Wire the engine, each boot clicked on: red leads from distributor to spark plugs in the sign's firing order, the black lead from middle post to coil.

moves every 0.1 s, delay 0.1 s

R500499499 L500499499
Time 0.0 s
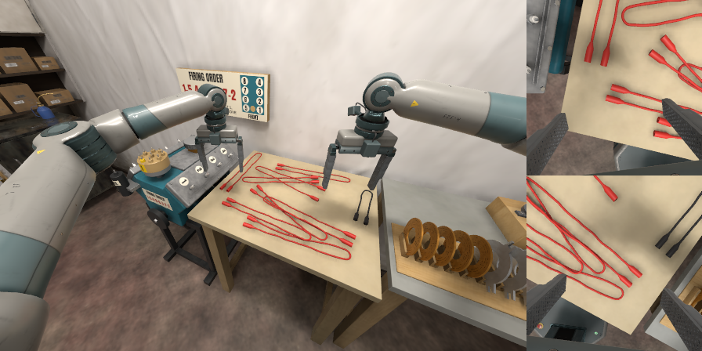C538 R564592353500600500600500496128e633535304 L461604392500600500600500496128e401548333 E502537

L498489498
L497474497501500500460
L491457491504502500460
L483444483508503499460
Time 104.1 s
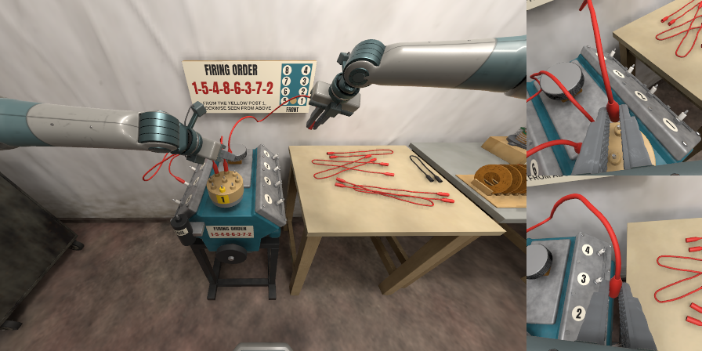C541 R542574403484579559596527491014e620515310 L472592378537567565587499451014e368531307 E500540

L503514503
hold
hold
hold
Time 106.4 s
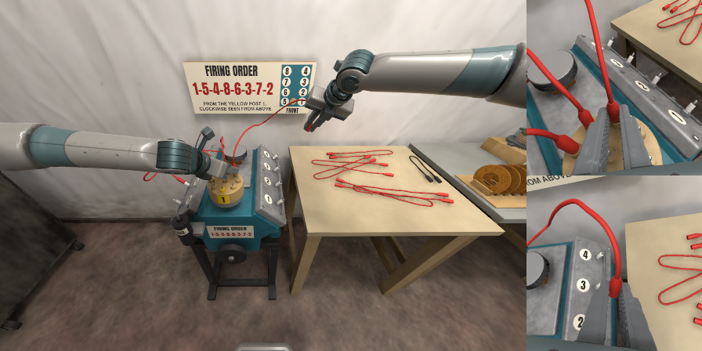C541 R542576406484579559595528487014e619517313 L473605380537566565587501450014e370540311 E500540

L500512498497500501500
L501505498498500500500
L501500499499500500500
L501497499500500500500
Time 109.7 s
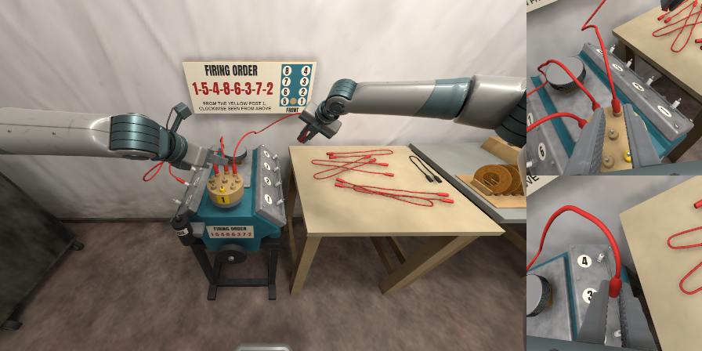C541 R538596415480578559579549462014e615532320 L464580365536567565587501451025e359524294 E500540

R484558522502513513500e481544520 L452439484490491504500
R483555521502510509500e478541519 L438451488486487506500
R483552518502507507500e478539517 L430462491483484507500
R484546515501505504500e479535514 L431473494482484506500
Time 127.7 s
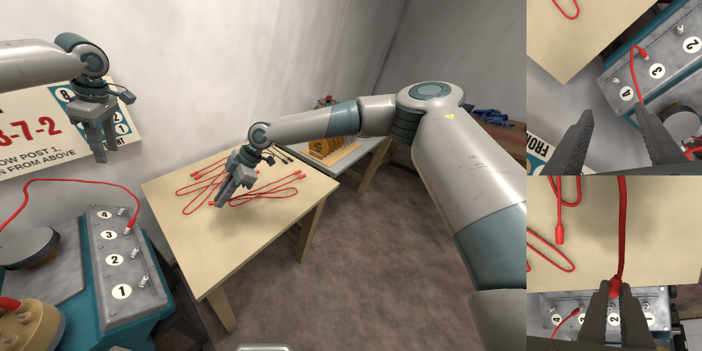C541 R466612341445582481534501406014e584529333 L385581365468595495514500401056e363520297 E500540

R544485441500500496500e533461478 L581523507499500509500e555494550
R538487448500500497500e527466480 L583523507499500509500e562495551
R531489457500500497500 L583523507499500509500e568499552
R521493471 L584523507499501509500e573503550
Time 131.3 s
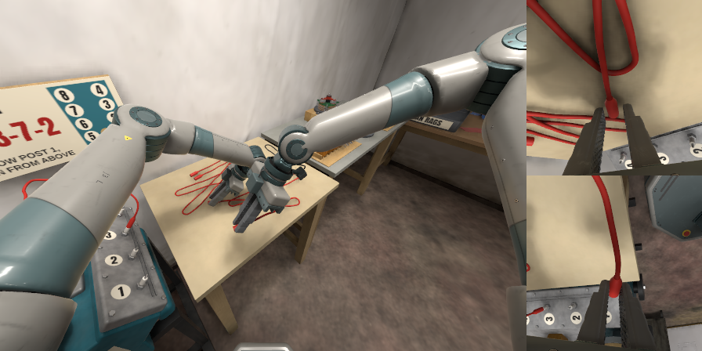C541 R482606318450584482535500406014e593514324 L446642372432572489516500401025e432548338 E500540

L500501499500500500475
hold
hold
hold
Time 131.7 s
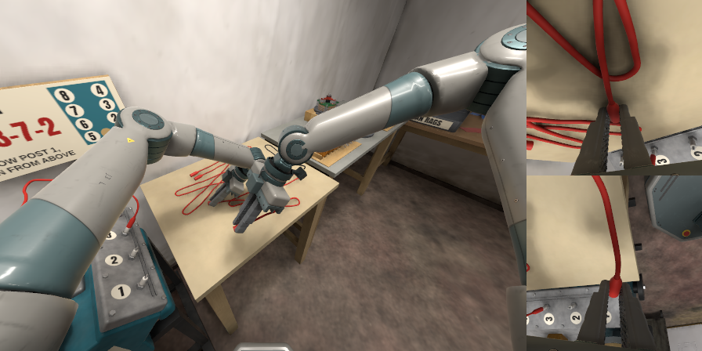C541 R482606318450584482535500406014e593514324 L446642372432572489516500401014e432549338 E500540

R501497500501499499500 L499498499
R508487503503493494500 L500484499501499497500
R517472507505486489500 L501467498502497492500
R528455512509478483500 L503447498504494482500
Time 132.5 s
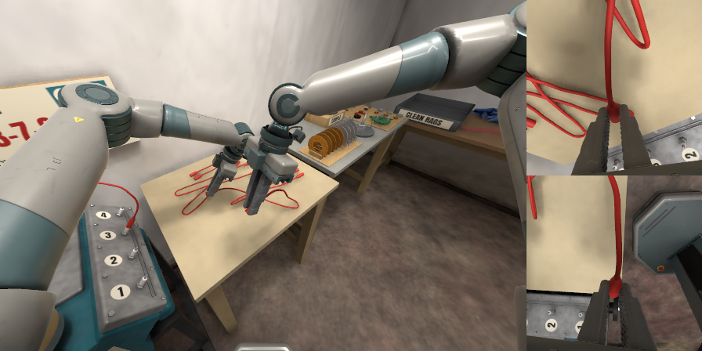C541 R494588324477596484563502423014e590501318 L448622371457590489526501404014e408530330 E500540

R550433530524464479500e497457470 L510425496515482458500
R553437534526464481500e509463468 L510421496517479460500
R556440538528464484500e522472467 L508417495519476463500
R558445541530465486500 L506413494521473466500
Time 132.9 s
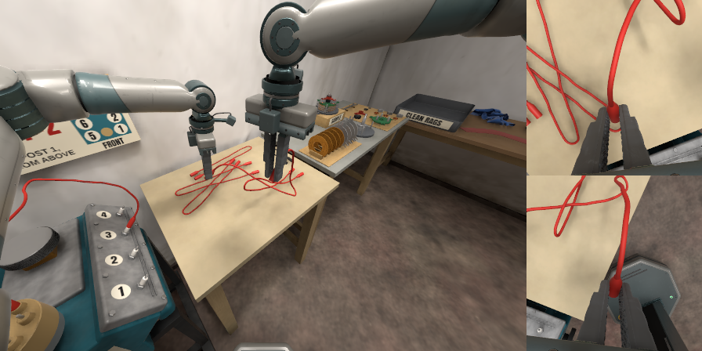C541 R510568334501600505588502453014e593489308 L451599370500600502546501411014e382523315 E500540

R560450543531465489500 L504410492522471469500e440485441
R562454545532465493500 L501408491522469473500e451482443
R563457546532465496500 L499408490522468477500e461479446
R562461546531466499500 L497410489522468481500e472478453
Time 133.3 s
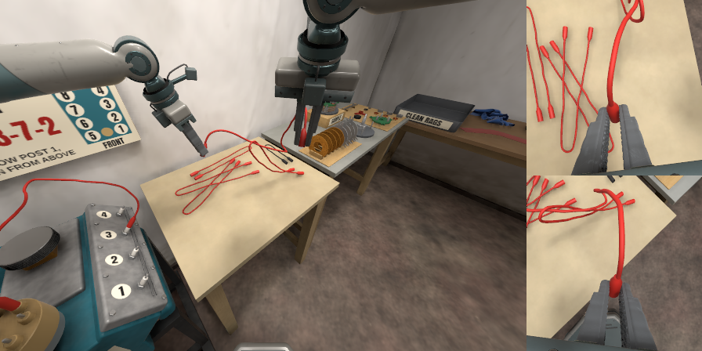C541 R528553348503593538599501490014e612489298 L452572369527592530572501430014e364517297 E500540

R559464543530467501500 L496415489522470484500e481477459
R551469537526471503500 L495425491520473487500e489478468
R541474529522477503500 L495439492517478490500e495480476
R527482518515485503500 L496459495512485494500
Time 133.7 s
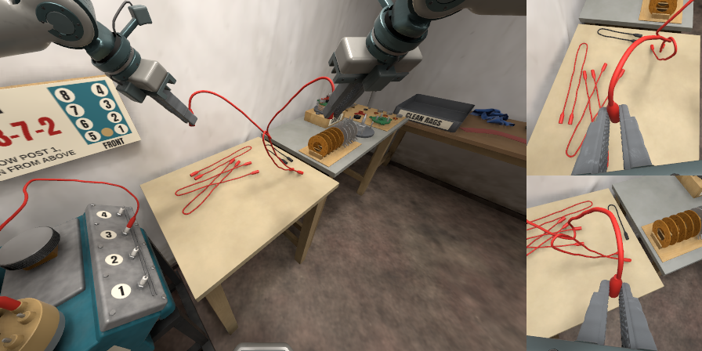C541 R543543360486579560598501521014e631500289 L450549366528578555589501454014e359512287 E500540

L497478497
R505495504
R500498501
hold
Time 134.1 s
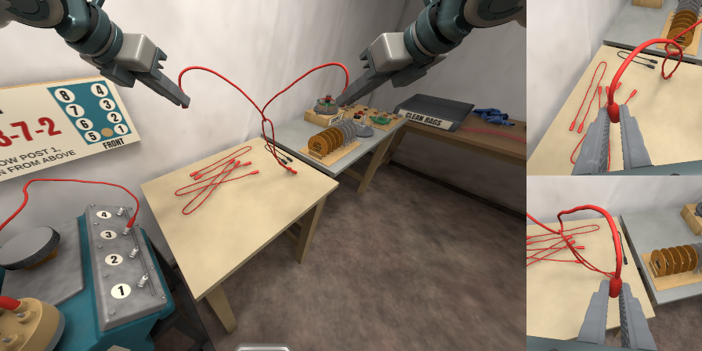C541 R550539365476570567594500534014e641509283 L449539365524571566594500466014e359508283 E500540

hold
hold
hold
hold
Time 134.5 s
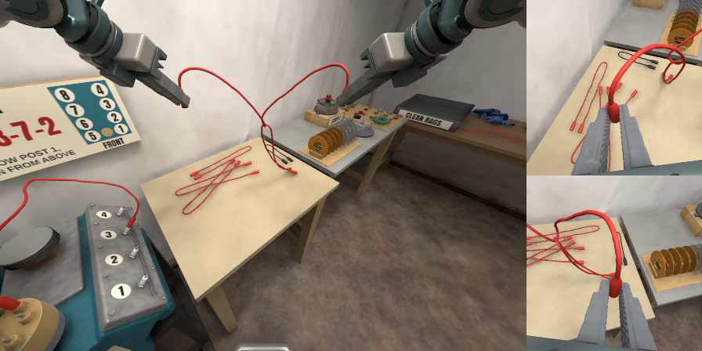C541 R550539365476570567594500534014e641508283 L449539365524571567594500466014e359508283 E500540

hold
hold
B499500501
B497501508
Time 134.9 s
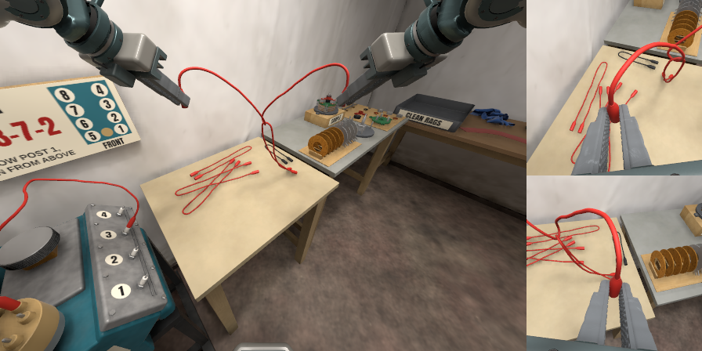C541 R550539365476570567594500534014e641508283 L449539365524571567594500466014e359508283 E500540

B492503519
B487505533
B482506544
B477507555
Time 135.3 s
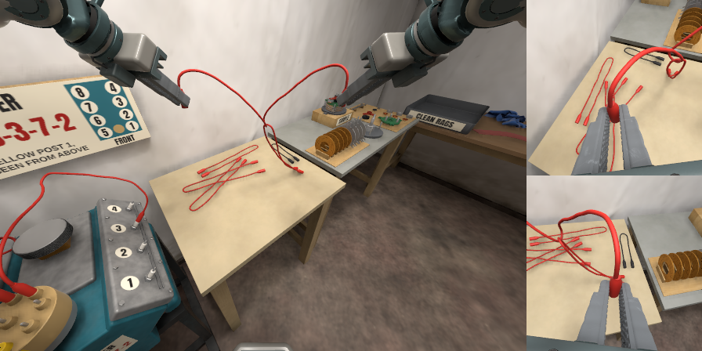C541 R550539365475571566594500534014e640508282 L449539365524571566594501466014e358508282 E500540

B473508563
L500498498500500499500 B471508571
B469509576
B467509579
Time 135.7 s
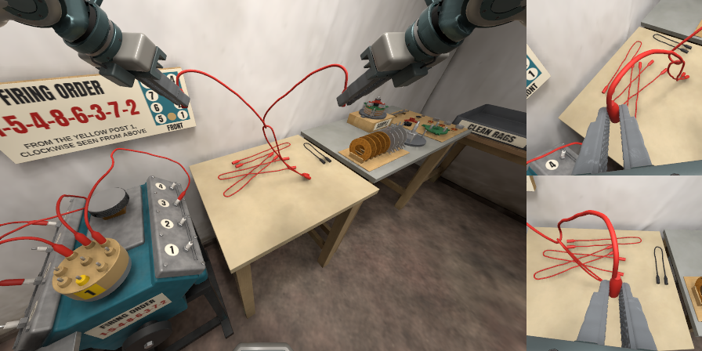C541 R550538365476570567594500534014e638508285 L449539365524571566594500466014e356508277 E500540

B467509580
B468509579
B469509576
B471509570
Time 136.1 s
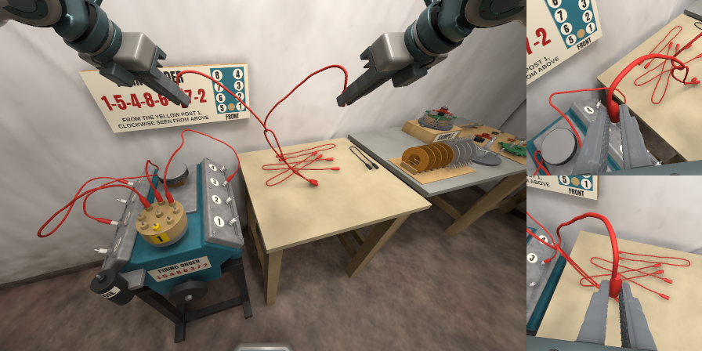C541 R550538365476571567594500534014e641508283 L449539365525571566594500466014e359508283 E500540

B474508563
L501499499 B478507554
B482505544
B487504532
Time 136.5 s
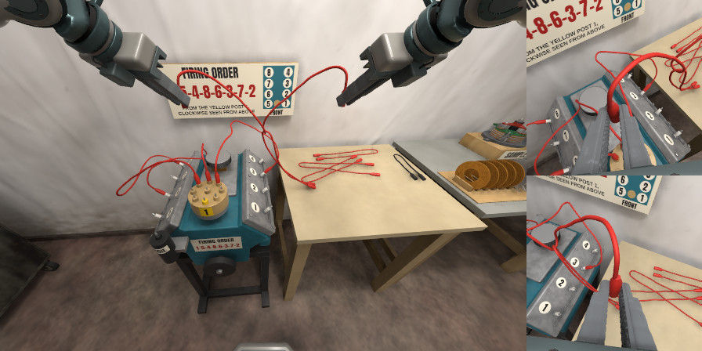C541 R550538365476571567594500534014e640508285 L449539365525571566594500466014e358508281 E500540

B493502519
hold
hold
hold
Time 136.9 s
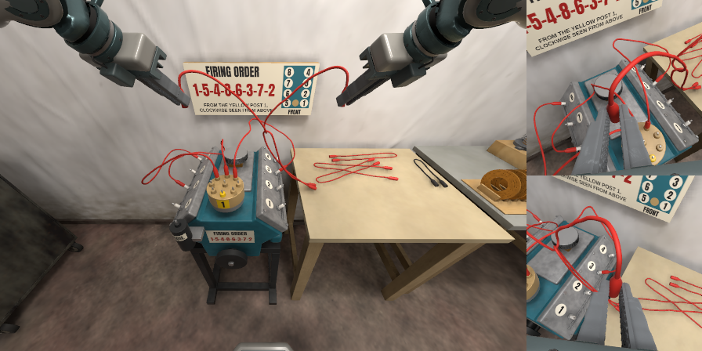C541 R550539366476571567594500534014e641509284 L449539366525571566594500466014e359508284 E500540

hold
hold
hold
hold
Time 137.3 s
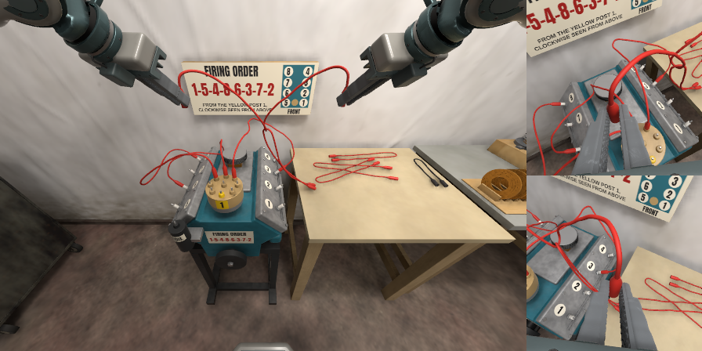C541 R550539365476570567594500534014e641508283 L449539365524571566594500466014e359508283 E500540

hold
hold
hold
hold
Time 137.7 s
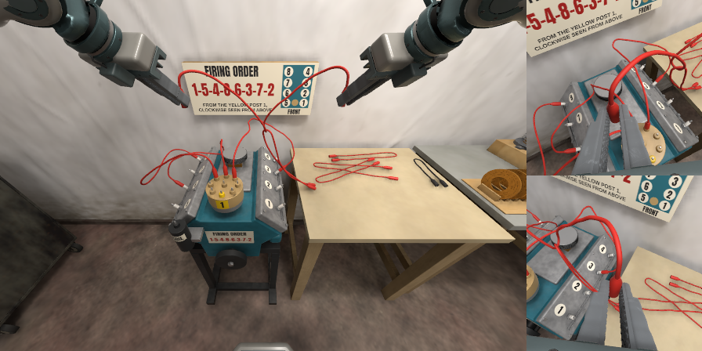C541 R550539365476571567594500534014e641508283 L449539365524571566594500466014e359508283 E500540

hold
R498508509498503501500 L499513495501506500500
R497519522496507503500 L498529492501512500500
R494533537493511505500 L496549490502519499500
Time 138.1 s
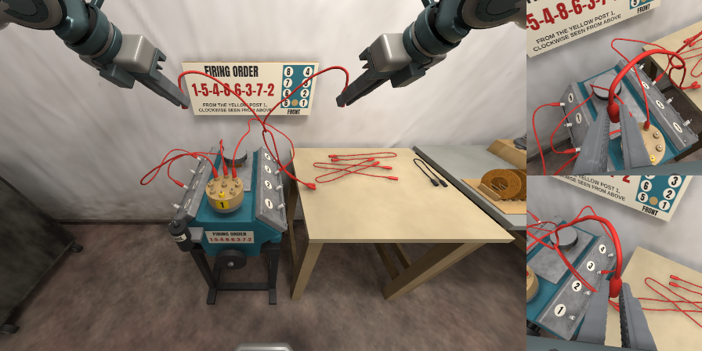C541 R550541368477571566595501532014e639509286 L449542365527571566592500462014e356511283 E500540

R491542548492514507500 L495562489502523498500e468553485
R490547555491517508500 L497572490502525498500e470556485
R490550558491518509500 L500576491502523498500e476551487
R491551559492519510500 L504577495502519499500
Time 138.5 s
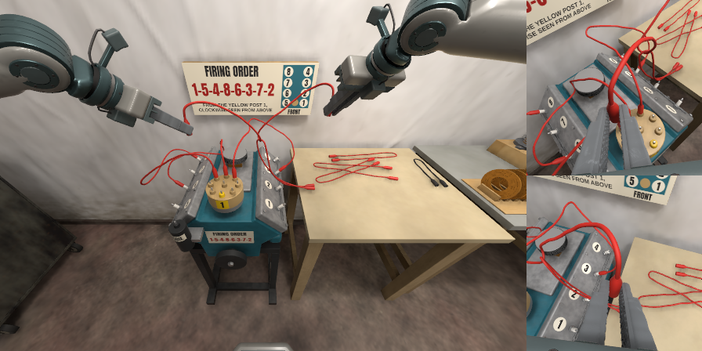C541 R547554383481576562598511516014e632512297 L448563362544569558580500440014e348527278 E500540

R491550558493518511500e469519541 L508576500502515499500
R492546553495517511500e471520537 L511569503501510499500
R493539546496515510500e475519531 L511561506501506499500
R495531537497513509500e479517525 L510548506
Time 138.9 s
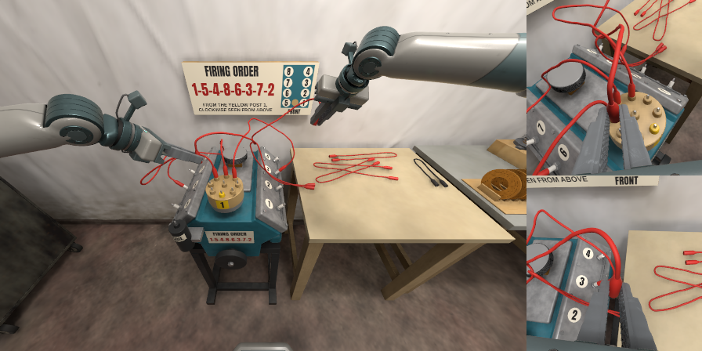C541 R544569401484579559597523496014e623517309 L451585363552568552571500430014e346538279 E500540

R496524529498510507500 L509537506
R497515518499507505500 L507523503
L504512501
R500502503
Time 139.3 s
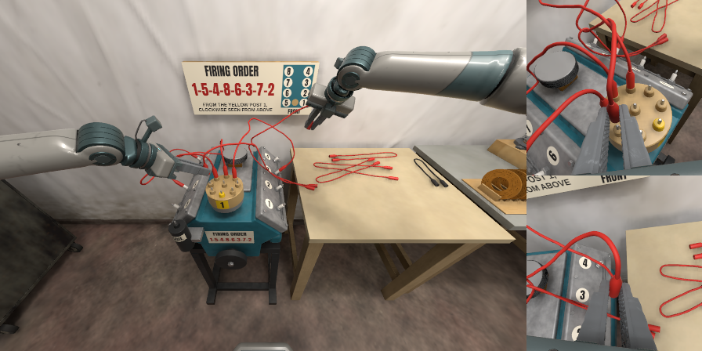C541 R543576408484579559595528487014e619521313 L453595364552567552571500429014e347542282 E500540

L501500499
hold
hold
hold
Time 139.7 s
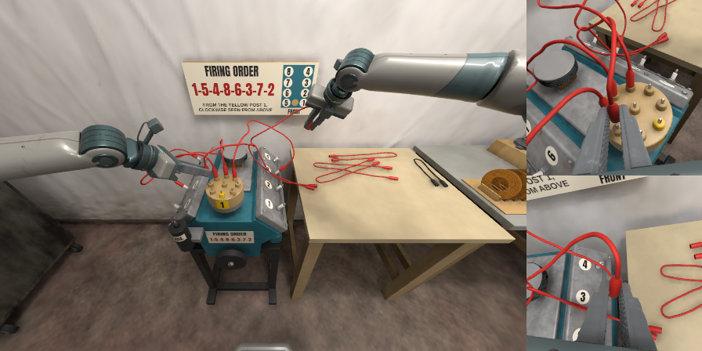C541 R543576409484579559595529486014e619521314 L453595365552567552571500429014e347542283 E500540

hold
hold
L501498499
R501498499
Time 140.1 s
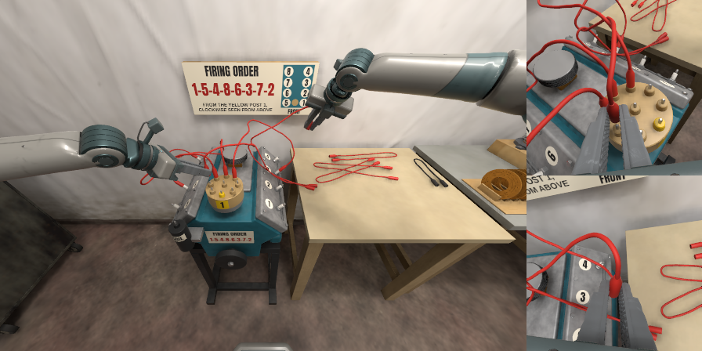C541 R543576409484579559595529486014e619521314 L453595365552567552571500429014e347542283 E500540

hold
L501499499
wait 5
L501505498500501501500
L502510498
L502514498
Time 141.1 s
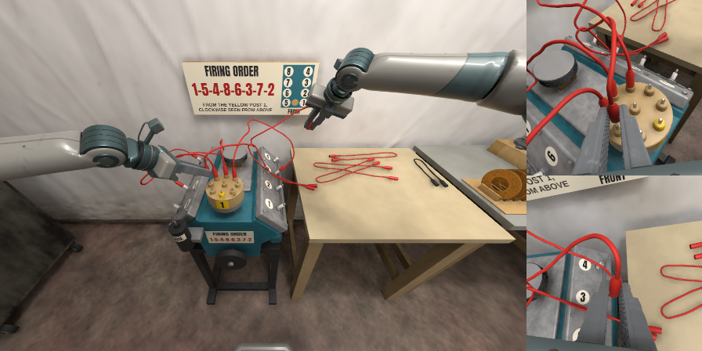C541 R543576409484579559595529486014e619521314 L453597365552568552570500429014e347542283 E500540

L502515498
L501515498
R501499498 L500515498
L500515499500500501500
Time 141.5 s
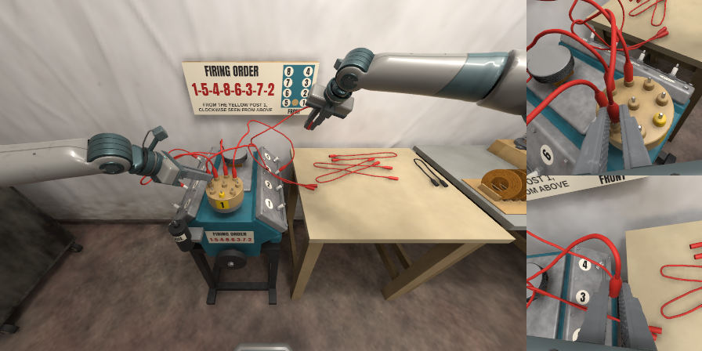C541 R543576409484579559595529486014e619521314 L454601364552568552570501429014e347545284 E500540

L500516498499500501500
L500518498497500502500
L501520497496500502500e504501508
L501520497496500503500
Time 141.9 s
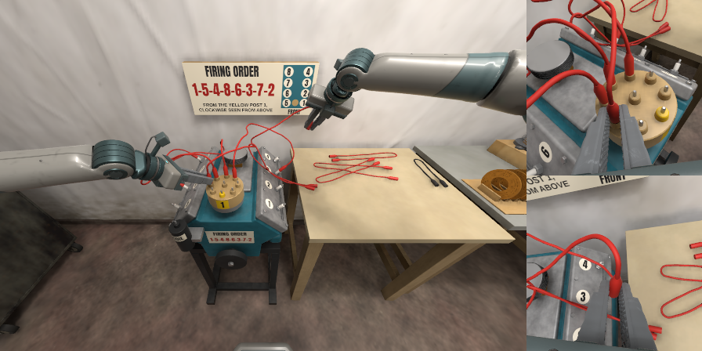C541 R543576409484579559595529486014e619521314 L453605365552568552570501429014e347546285 E500540

L500518497
L501512497497500502500
L502505498498500501500
R500500501 L502501498499500500500
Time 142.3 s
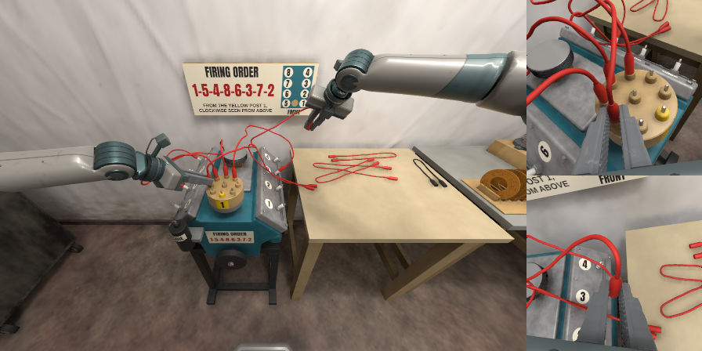C541 R543576409484579559595529486014e619521315 L453605365552568552571501429014e347546285 E500540

L502498499
L503497499
hold
hold
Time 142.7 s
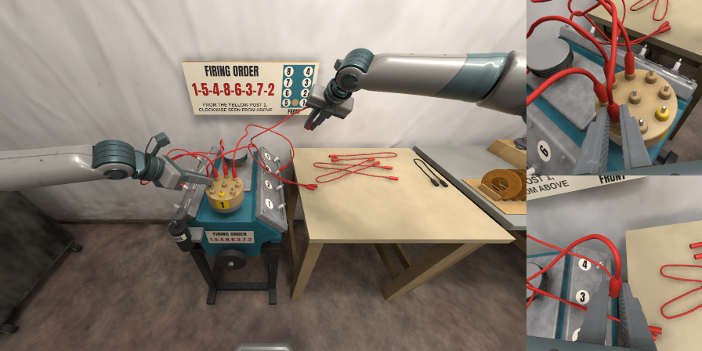C541 R543576409484579559595529486014e619521314 L453605364551568552571500429014e348546284 E500540

hold
L502497498501501499500
hold
hold
hold
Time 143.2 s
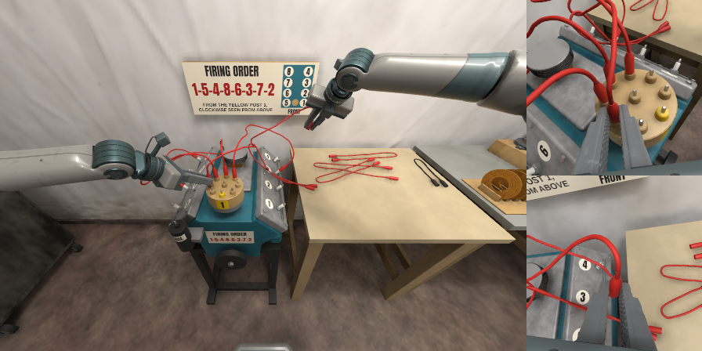C541 R543576409484579559595529486014e619521314 L453605364552568552570500429014e347546284 E500540

hold
L501499499500500500500
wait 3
L501499499500500500511
hold
hold
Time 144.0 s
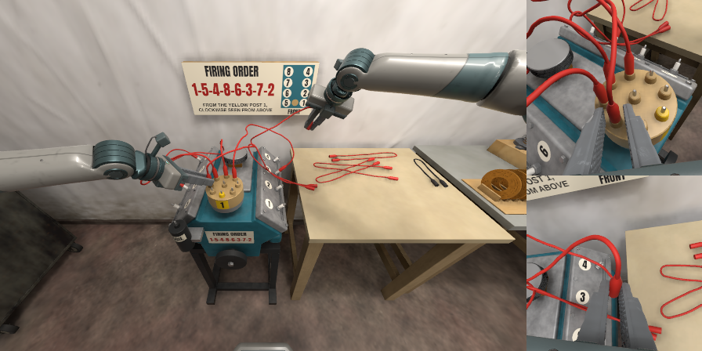C541 R543576409484579559595529486014e619521314 L453605364552568552570500429025e347546284 E500540

hold
R500501501500501501500 L499497497
R499508508499503503500 L494488491501500500500
R497518518498507507500 L487475484
R494529530497512511500 L480460477
R492539540497516515500 L475447473
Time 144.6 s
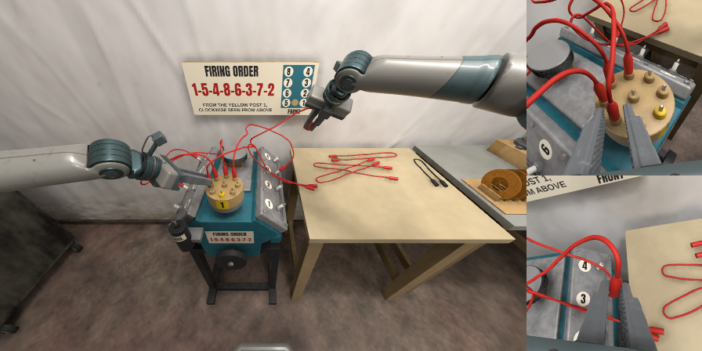C541 R542579412484580558593532482014e617524317 L451601362552568552571501429025e344545279 E500540

R490547549498520518500e474538527 L474434471
R489553554499521520500e470542528 L474425473499499500500
R487559554500521520500e467547528 L474419480497494502500
R486562552501519518500e465551526 L472420488494487505500
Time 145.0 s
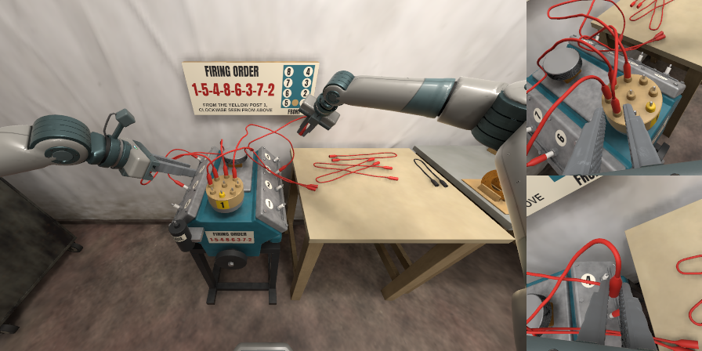C541 R539594427481578559580548463014e608536325 L442581354551568553571501430025e340540267 E500540

R483566546502516514500e461552525 L469431500489477508500
R481566540503512511500e459551523 L468445509485469510500
R481563532503508507500e460547519 L470461515483466510500
R482556525502505504500e462542514 L474473516483467508500
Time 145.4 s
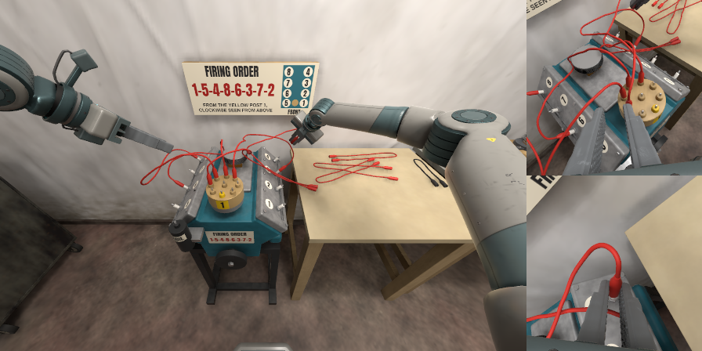C541 R534614442479575563565559452014e597552332 L433561354533577554585500448025e345527271 E500540

R485546517e467535511 L479482514485472506500e528462528
R487535511501501501500e472527508 L485487511488478504500e524470522
R492521506 L491491506493486503500
L496495502
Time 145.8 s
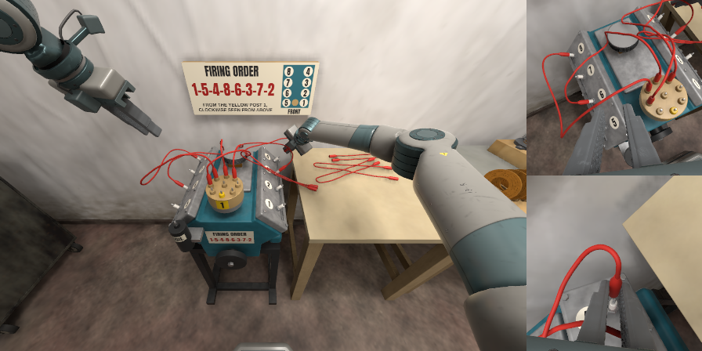C541 R529629448479574564562561450014e588560334 L426555358513587547597499475025e352516277 E500540

hold
hold
hold
hold
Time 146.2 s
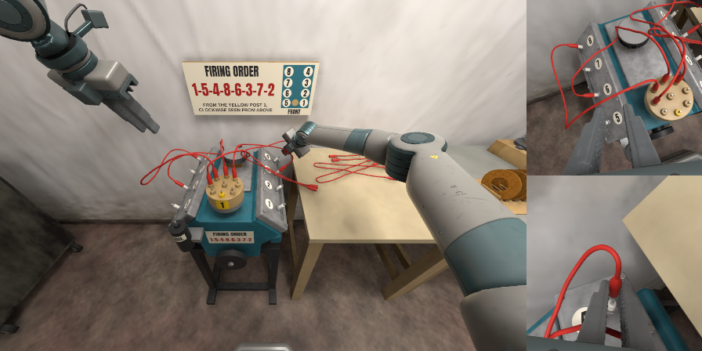C541 R528630448479573565562561451014e588561335 L425555359510588547598500479025e352515278 E500540

hold
L502499499
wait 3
R497504499499500502500
R493509498497499503500
R490512498
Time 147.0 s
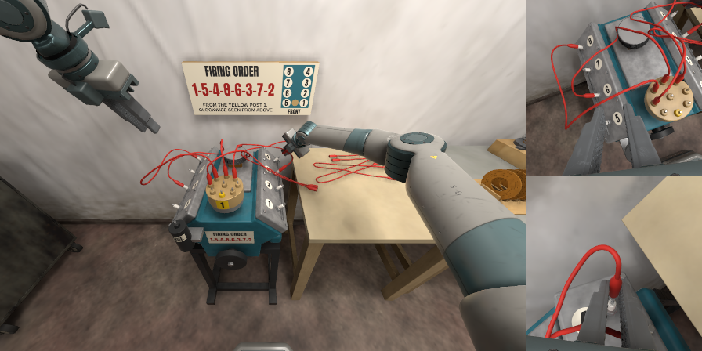C541 R527631448478574564561562450014e587562335 L425555359510588547598500479025e352515278 E500540

R490512498
R490511499
R489510498
R489510498500500501500
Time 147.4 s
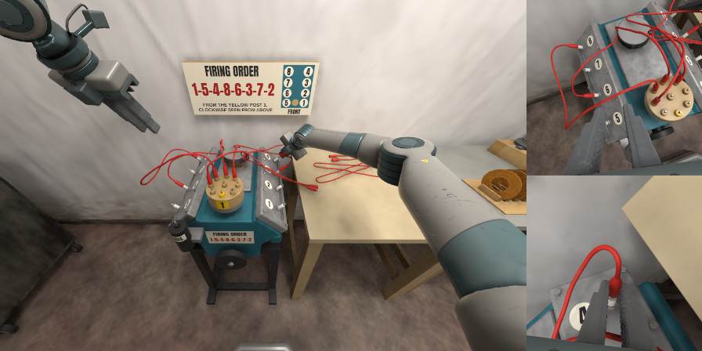C541 R524636448476575562561561449014e584564336 L425555359510588547598500479025e353515278 E500540

R489510498500499501500
R486513497498498502500
R483517496497497502500
R481518496497497502500
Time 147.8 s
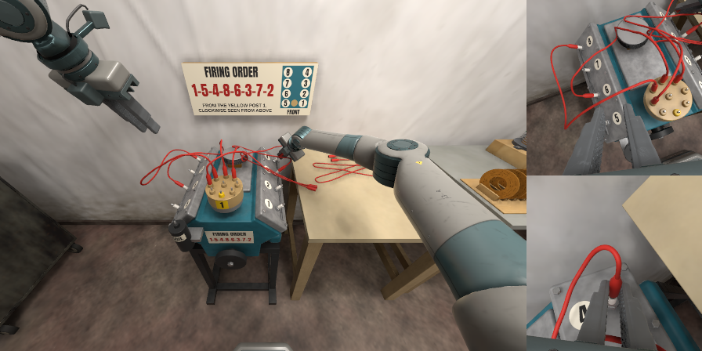C541 R522637449476574562560562450014e581566337 L425555360510588547598500479025e352515279 E500540

R484517497
R489512497498498501500
R495507498499499500500
R499503499500500499500
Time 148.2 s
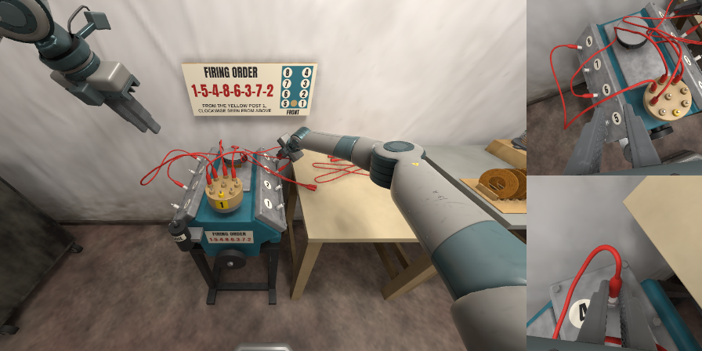C540 R521637449475574562560562450014e580567337 L425555360510588547598500479025e352515280 E500540

R502500499e500496501
R501499499
hold
hold
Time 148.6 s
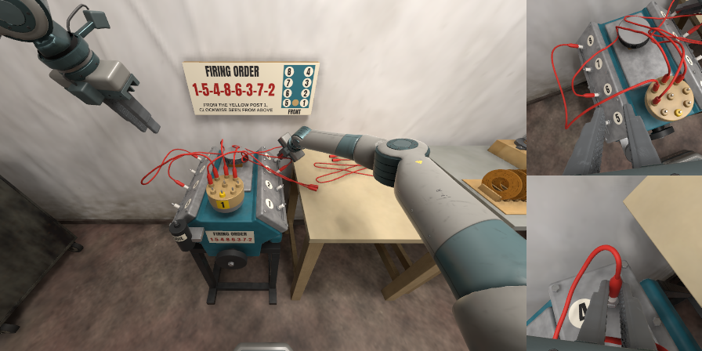C541 R522637448476575562560561449014e582565336 L425555360510588546598500479025e353515279 E500540

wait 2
R496503499500500501500
R492506498499499501500
R489510498499498502500
R486513497498498502500 L501500500
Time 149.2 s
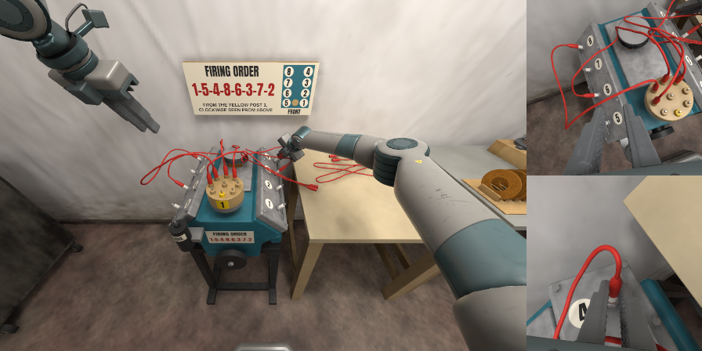C541 R522637449476575562560561449014e581565336 L425554359510588547598500479025e352515279 E500540

R483516497497497503500
R481519496
R481519496
R483517496
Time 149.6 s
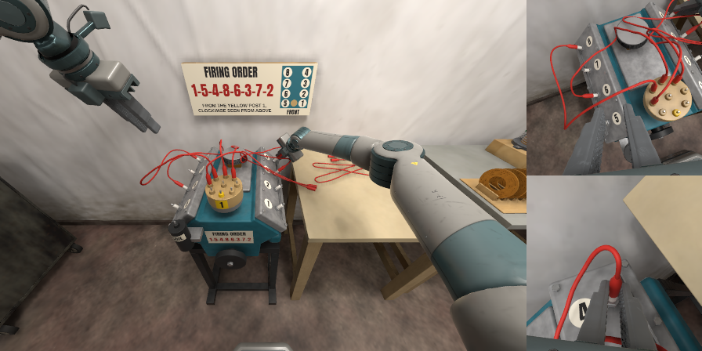C540 R520637450475575562560562449014e579567338 L425554360510588547598500479025e352515280 E500540

R489513497498498501500
R495507498499499500500
R500503498500499499500
R503499499500500499500
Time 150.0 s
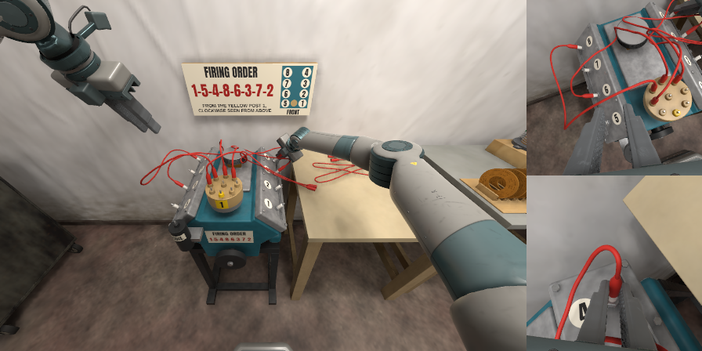C540 R521637449476574562560562449014e580566337 L425555360510588547598500479025e352515280 E500540

R502498499
hold
hold
hold
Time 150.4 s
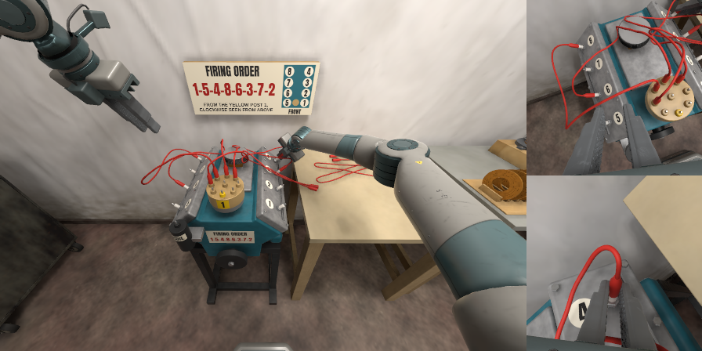C541 R522637448476575562561561449014e582565336 L425555359510588547598500479025e353515278 E500540

hold
hold
R501498499500500500511
hold
hold
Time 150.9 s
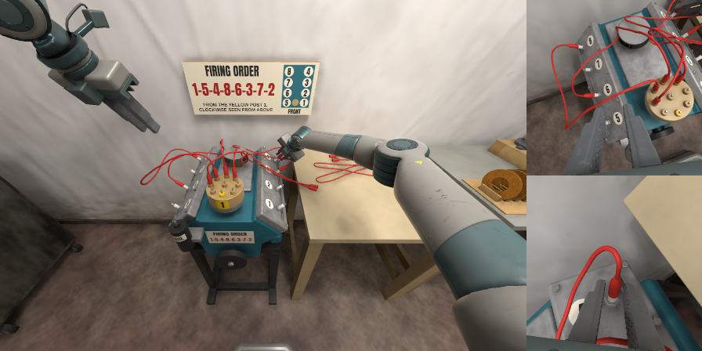C541 R522637448476575562561561449025e582565336 L425555359510588547598500479025e353515278 E500540

hold
R501497497
R504489491
R507477483e521480495
R511461473
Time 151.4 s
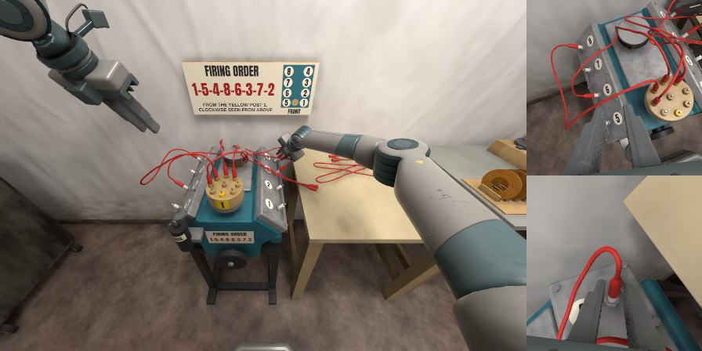C541 R522636448476575562561561449025e583565336 L425555359510588547598500479025e353515278 E500540

R514447467
R514434465e540455486
R514425466e537453484
R515420465499498499500e534451482
